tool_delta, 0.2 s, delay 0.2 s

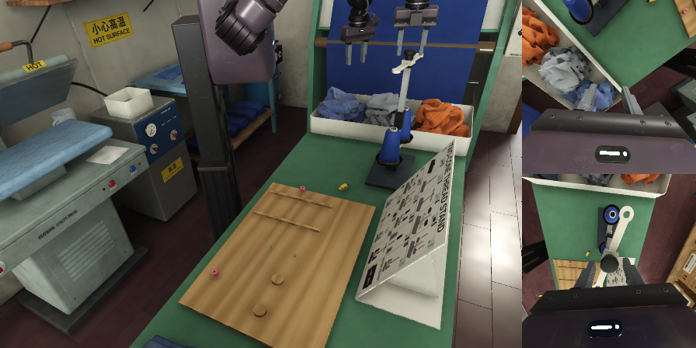R 424 310 1039, 0 100 0, 95 0 -30, 50. L 315 389 1251, 0 100 0, -96 0 -27, 46. Base. Camera 756, -5 57 82, 100 9 0

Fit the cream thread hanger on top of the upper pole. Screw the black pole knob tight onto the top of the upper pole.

R500500501500500497450 L500500500 B500500500
